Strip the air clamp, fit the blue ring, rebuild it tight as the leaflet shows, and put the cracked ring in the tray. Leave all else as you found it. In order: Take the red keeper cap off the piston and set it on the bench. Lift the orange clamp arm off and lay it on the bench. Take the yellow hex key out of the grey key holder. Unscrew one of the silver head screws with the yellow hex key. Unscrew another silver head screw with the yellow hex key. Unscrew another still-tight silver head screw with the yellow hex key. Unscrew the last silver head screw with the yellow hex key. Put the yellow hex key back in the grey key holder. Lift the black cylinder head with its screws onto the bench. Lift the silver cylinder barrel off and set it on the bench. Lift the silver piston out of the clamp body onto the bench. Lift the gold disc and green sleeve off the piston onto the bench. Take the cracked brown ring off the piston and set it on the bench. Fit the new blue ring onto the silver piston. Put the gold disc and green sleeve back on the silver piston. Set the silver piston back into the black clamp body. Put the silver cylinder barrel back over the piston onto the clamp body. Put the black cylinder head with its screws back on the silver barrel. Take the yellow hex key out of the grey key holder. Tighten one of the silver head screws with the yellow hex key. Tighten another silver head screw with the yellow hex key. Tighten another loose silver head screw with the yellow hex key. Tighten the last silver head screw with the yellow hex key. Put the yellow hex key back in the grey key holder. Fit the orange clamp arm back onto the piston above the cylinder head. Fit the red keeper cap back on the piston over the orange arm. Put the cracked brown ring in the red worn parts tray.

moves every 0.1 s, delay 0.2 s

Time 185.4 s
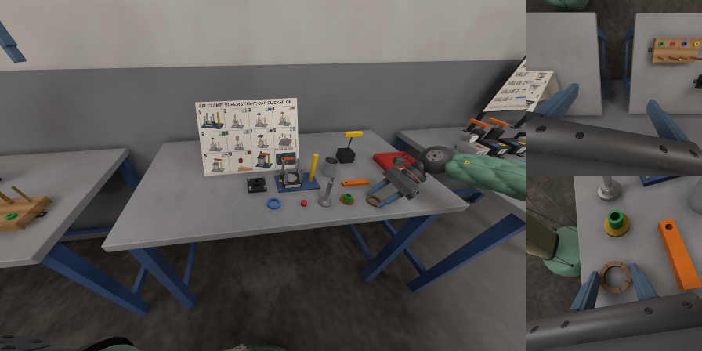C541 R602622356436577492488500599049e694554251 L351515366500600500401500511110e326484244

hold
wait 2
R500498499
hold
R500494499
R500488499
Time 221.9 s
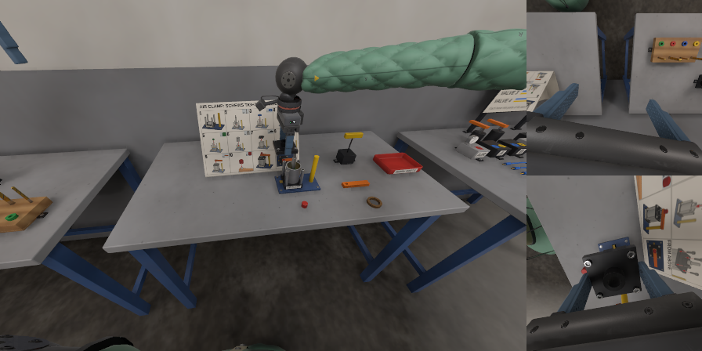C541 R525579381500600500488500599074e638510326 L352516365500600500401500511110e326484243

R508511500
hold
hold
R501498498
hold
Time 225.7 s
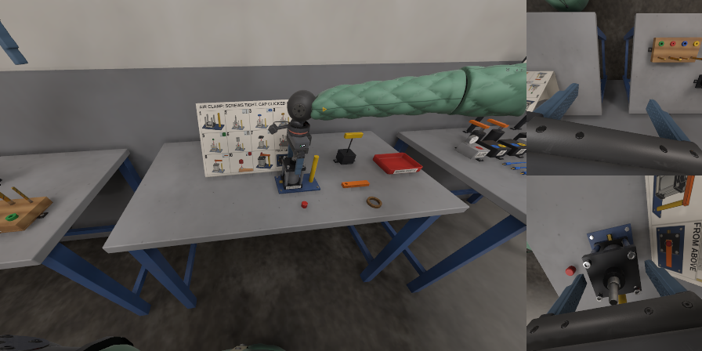C541 R530596382500600500487500599095e642518326 L352517365500600500401500511110e326484243

R535478519
R544489524500501500500
R547496526
R547498527
R546497526e511507492
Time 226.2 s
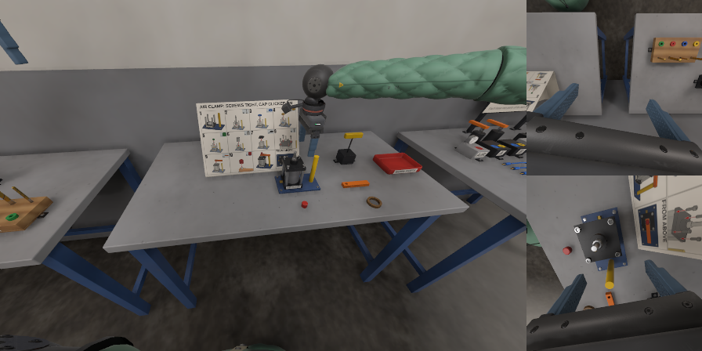C541 R546586391500600500487500599095e651517318 L352517366500600500401500511110e326484243

R547497526e510507493
R546497525e509507494
R548498526500501500500e507508496
R547498526e504506498
R548498526
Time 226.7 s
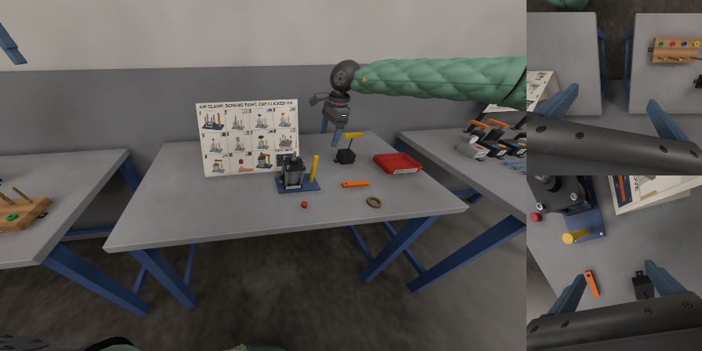C541 R570585405500600500487500599095e658520313 L351517365500600500401500511110e326484243

R546498526
R546498525
R539498521
R531497517
R518498510
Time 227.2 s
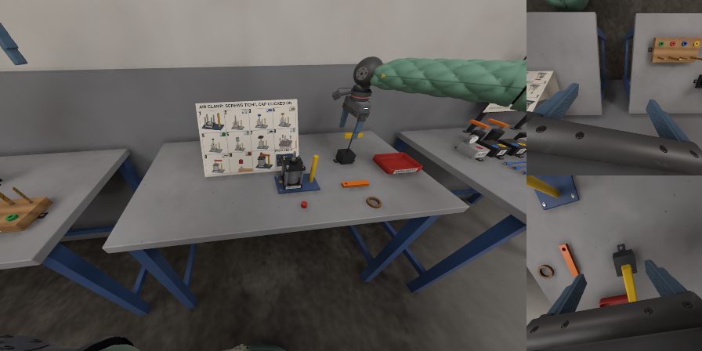C541 R594585419499600499488501599095e660524310 L351517365500600500401500511110e325484243

hold
R503499500
hold
hold
R500507499500501500460
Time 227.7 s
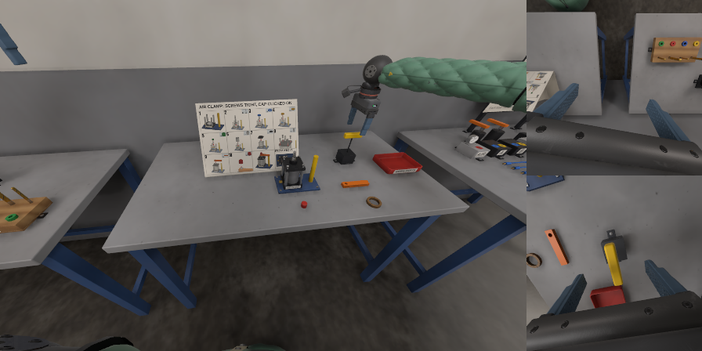C541 R601584423500600500488500599095e660524311 L351517365500600500401500511110e325484243

R500518499500502499460e495506507
R501532499500501499460e496512508
R501540499501500500469e497517509
R501541499
R501531499
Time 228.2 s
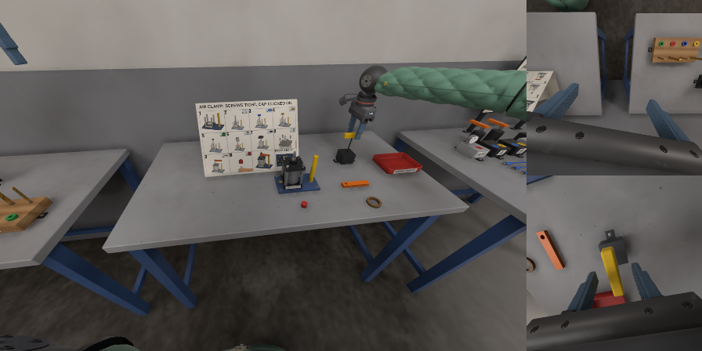C541 R601597423501600500490500599049e661528312 L351517365500600500401500511110e325484243

R501518498500500500500
R500508498
hold
R500500499
R501499499
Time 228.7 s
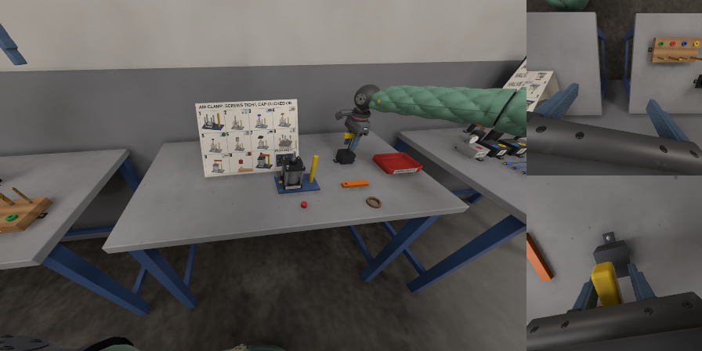C541 R600607423501600500490500599045e661533313 L351517365500600500401500511110e325484243

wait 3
R501498499
hold
R501498499
hold
hold
R501499499500500500460
R501499499500500500460
R501499498500500500460
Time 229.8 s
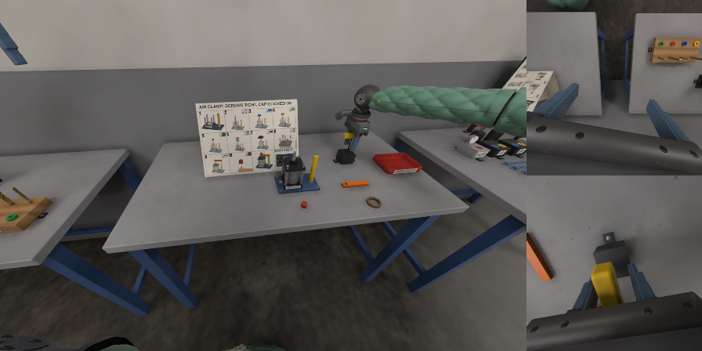C541 R601607423501600500490500599045e661533313 L351517365500600500401500511110e325484243

R501498498500500500460
hold
hold
R500497499
R500494499500500501500
R500488499
